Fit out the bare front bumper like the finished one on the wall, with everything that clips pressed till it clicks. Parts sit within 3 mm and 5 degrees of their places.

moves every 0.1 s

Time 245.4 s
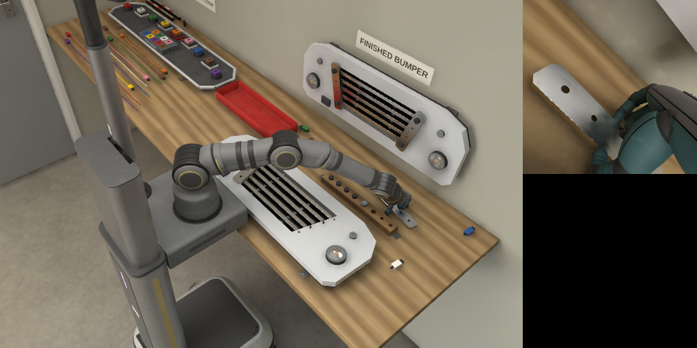C545 R607793501500600500588500548020t514516590i514560591m505537560e514715487

R500477500t501509498m500500497
R498458499500501500500
R494445498500504500500m500500497
R479445493500515500500e475442515
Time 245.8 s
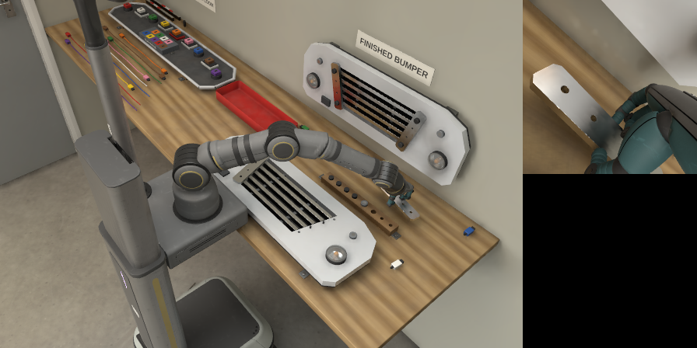C545 R606780500500600500589500546019t514516591i514560591m506537556e512707488

R462455486500526501500
R448472480500536501500t500509497m500500498
R441485476499540501500
R439495475499542501500
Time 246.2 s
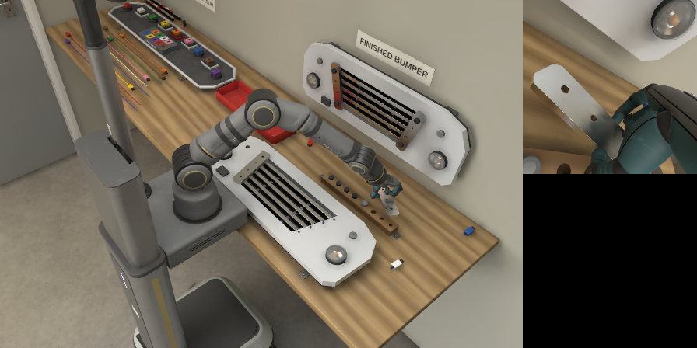C545 R590771495500600500600500509019t514517591i514560591m506537554e499687496

R439499475499543500500m500501498
R439500475500543500500
R439500475500543500500
R440499474499543500500
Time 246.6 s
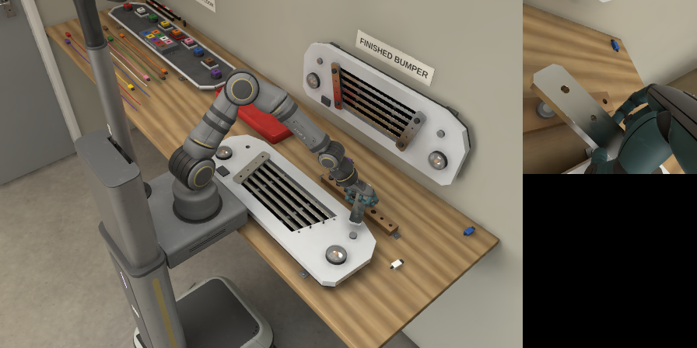C545 R570772487499600501593501463020t514517591i514560591m506538552e486679511

R440498474499543500500
R441496475499543500500
R442496476499543500500e465535559
R445497478498541500500e470538551
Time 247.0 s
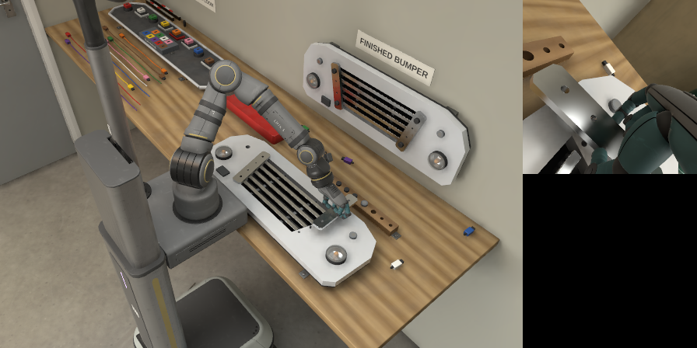C545 R550772479499600501565502424020t514517591i514560591m506538552e474685530

R451500480498536499500e476537540
R466508486498526500500
R480515491499515500500
R492515496
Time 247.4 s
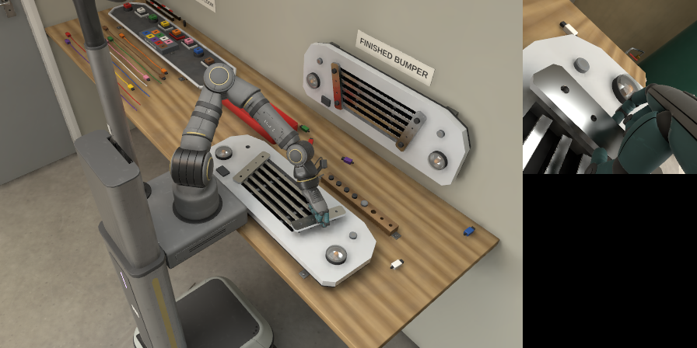C545 R539774475500600500541500409020t514517591i514560591m506538552e468695540

hold
hold
hold
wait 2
R500501500500499499500
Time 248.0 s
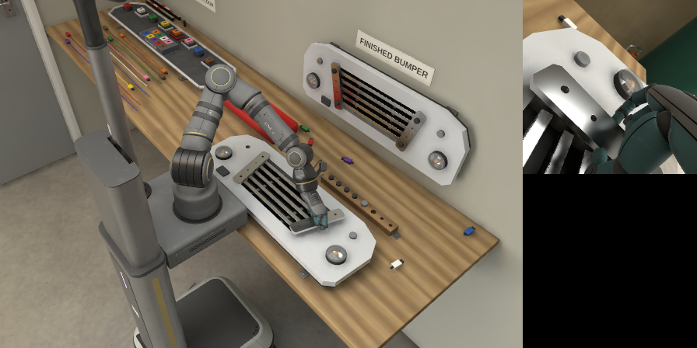C545 R539776474500600500540500409020t514517591i514560591m506538552e469696540

R499503500501499498500
R499505500
R500505500501499499500
R500505500
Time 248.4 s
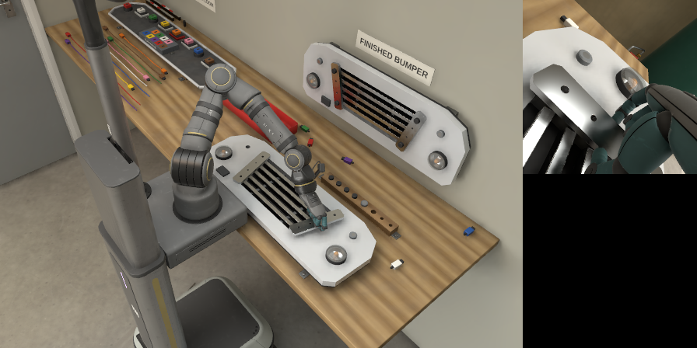C545 R539777474502600501542500409020t514517591i514560591m506538552e469695540

R501505500
R501505499
R501505499
R500506500
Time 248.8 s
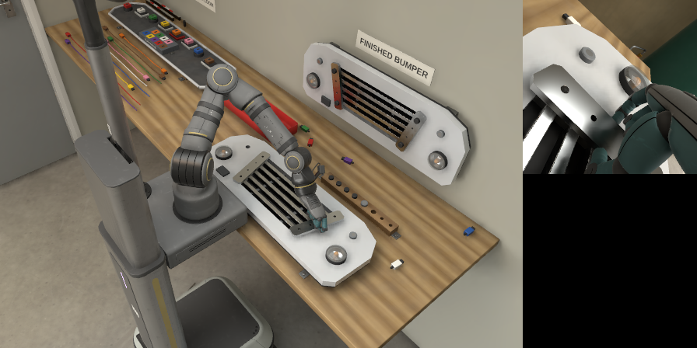C545 R539779474502600501542500409020t514517591i514560591m506538552e470695539

R500506500
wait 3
Rt499507498i501492498
R500500500t500502499i501497499
Rt500499500i500501500
Rt500498500
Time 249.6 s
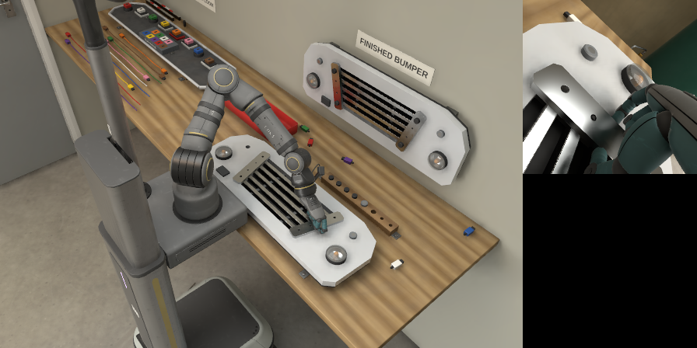C545 R539780474502600501542500409021t514516591i514561591m506538552e471696539

Rt499497500i499502500
R500498500t499497500i499502500
R500488500t498496500i499504500
R502475501500498500500t500503500i500501500m500499510
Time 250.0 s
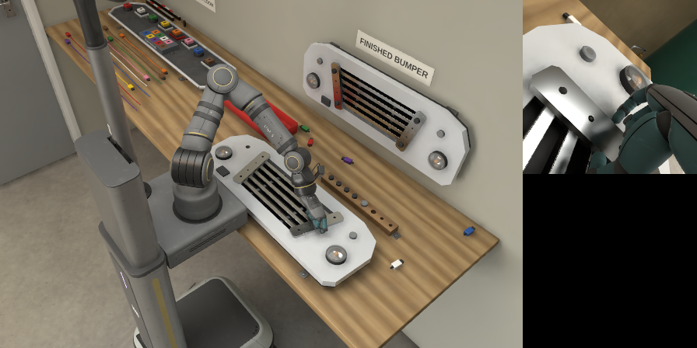C545 R539778474502600501542500409026t513512591i513564591m506538552e470696539

R512466505500490500500t501505500
R524464511500479500500i500500501
R536474518500468500500i500501500
R543485523500460501500t500502500
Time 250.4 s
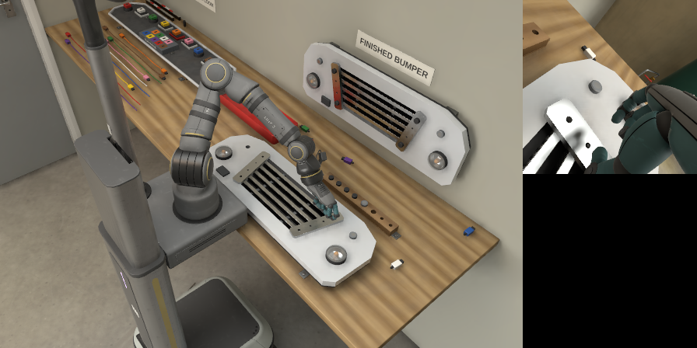C545 R546768478501600501562500422021t514518591i513565592m506537562e467688535

R544495526499456500500
R542498529500455500500t500501500
R538499531500454499500t500499499i500497499
R534498533500454499500t500499500i500498500
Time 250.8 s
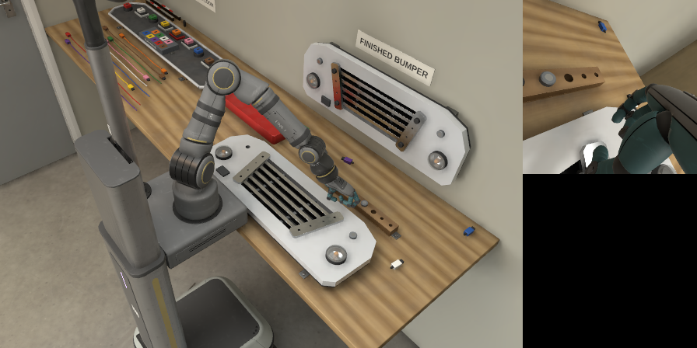C545 R559769488498600501593502462019t514518590i513564591m506537562e474676516

R531496534500453498500t500501500i500495501e520483431
R527494534501453498500t500499500i500499500e520492438
R521494532501453498500t500504499i500496499m500500499e518498444
R515495531501454499500t500501500i500498500m500499500e517503452
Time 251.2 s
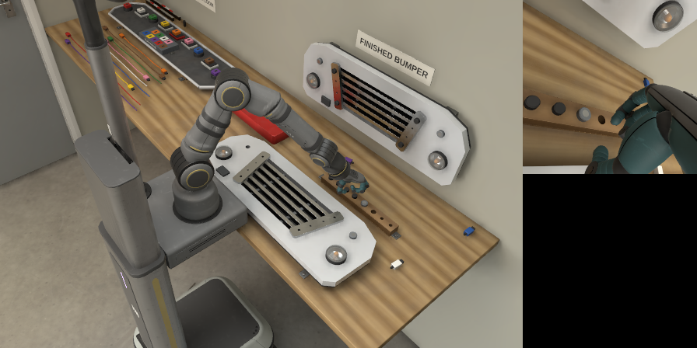C545 R567768498499600499599501514017t514519590i514561591m506537562e481672496

R509496528501455499500t500501500i500497500e516506462
R505497526501459499500t501504499i501494499m500500498
R502499521502466499500t500499500i500499500m499500500
R500500515501475500500t500499500i500501500m500500501
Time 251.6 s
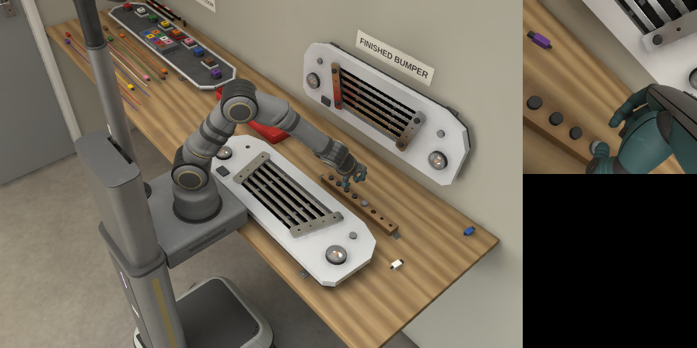C545 R569767506500600499584500555013t514521590i514557591m505536561e485674486

R500500509501485500500
hold
hold
hold
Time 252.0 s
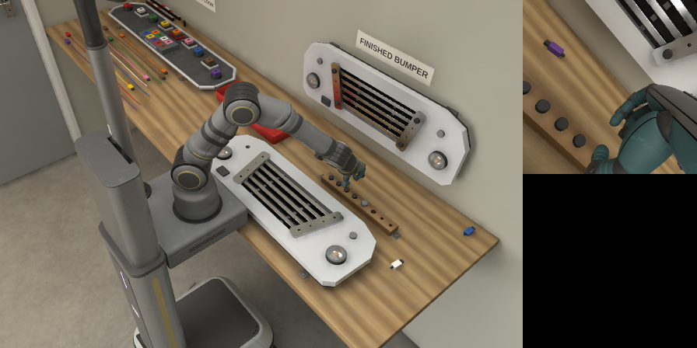C545 R569767507500600500578500562015t514520590i514559591m506536563e487675485

hold
R504512502
R509525504
R514540506
R515548507
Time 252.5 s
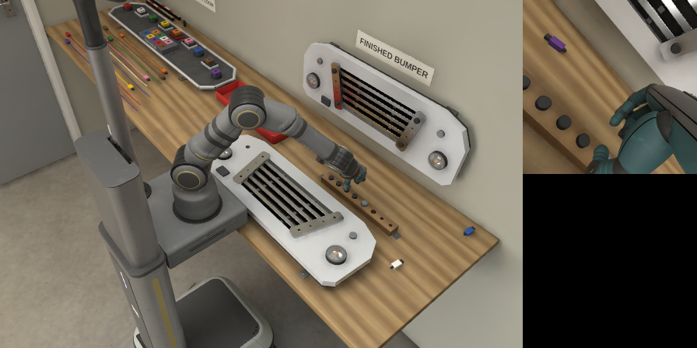C545 R571773508500600500578500562016t514520590i514559591m506536563e491678484

R511546506
R506538504500500500500
R502524501
hold
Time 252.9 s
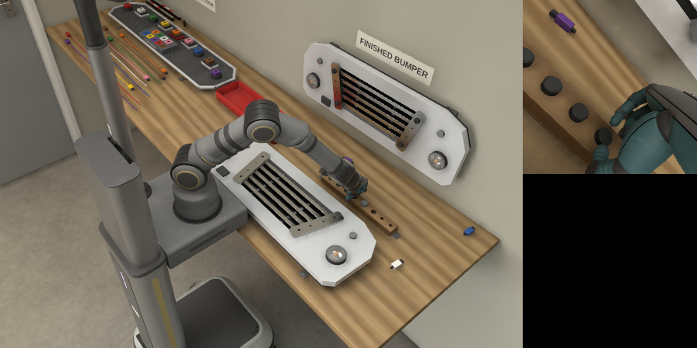C545 R574787510500600500578500563016t514520590i514559591m506536563e499686481

hold
Ri500500501
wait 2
Rt501505500i500496501
hold
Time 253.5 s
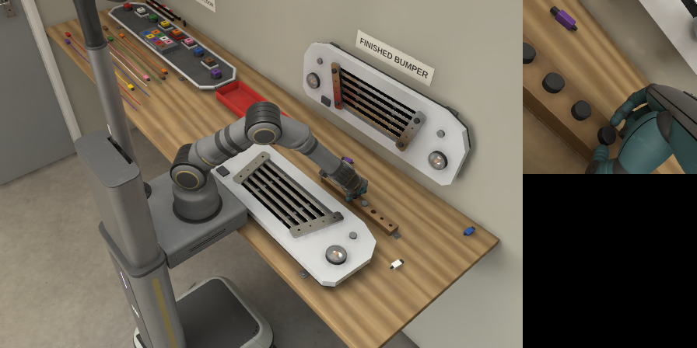C545 R574787510500600500578500562015t514520590i514559591m506536563e500687481

hold
Ri500496500
Ri500496500
Rt500502500i501496500
